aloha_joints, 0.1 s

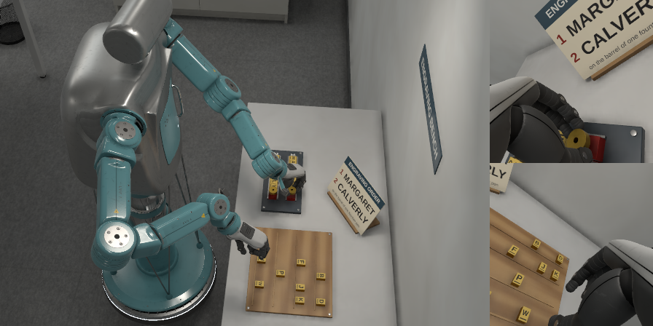R joints 67 85 -81 131 39 -63 74, 407 -371 977, 0 0 -100, 97 -24 0, 21, tips 15 22 124, 15 72 126, 6 43 74. L joints 57 -18 -72 45 8 -93 106, 514 -46 851, 0 0 -100, -71 -70 0, 21, tips 15 -27 124, 24 -63 125, 6 -64 125. Torso joints 363. Base. Camera 458 -1265 2446, -5 64 -77, 100 8 0
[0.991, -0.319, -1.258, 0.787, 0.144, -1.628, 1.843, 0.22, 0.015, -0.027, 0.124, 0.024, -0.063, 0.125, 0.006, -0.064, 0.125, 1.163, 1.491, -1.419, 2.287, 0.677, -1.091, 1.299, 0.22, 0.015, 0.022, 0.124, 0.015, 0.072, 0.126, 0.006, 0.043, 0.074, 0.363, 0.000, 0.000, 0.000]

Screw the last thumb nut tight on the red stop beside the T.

[0.996, -0.321, -1.279, 0.769, 0.164, -1.612, 1.853, 0.06, 0.016, -0.035, 0.122, 0.023, -0.060, 0.124, 0.006, -0.059, 0.123, 1.163, 1.490, -1.419, 2.286, 0.677, -1.092, 1.299, 0.21, 0.015, 0.022, 0.124, 0.015, 0.071, 0.125, 0.006, 0.043, 0.074, 0.363, 0.000, 0.000, 0.000]
